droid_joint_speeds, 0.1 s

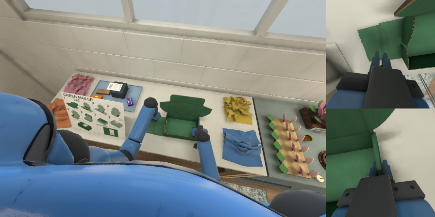R joints -13 -10 92 -11 -48 14, 479 -152 29, 57 -1 -82, 6 -100 5, 16. L joints -7 2 97 0 -99 -10, 444 169 87, 0 0 -100, -29 -96 0, 11. Torso joints 756. Base. Head 13 60. Camera 94 15 905, 49 12 -86, 23 -97 0

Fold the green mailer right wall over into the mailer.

[0.42, -0.05, 0.04, 0.34, 0.07, -0.57, 0.87, 0.19, -0.03, -0.11, -0.08, 0.12, 0.46, 0.91, 0.000, 0.000, 0.000, 0.00, 0.00, 0.00]
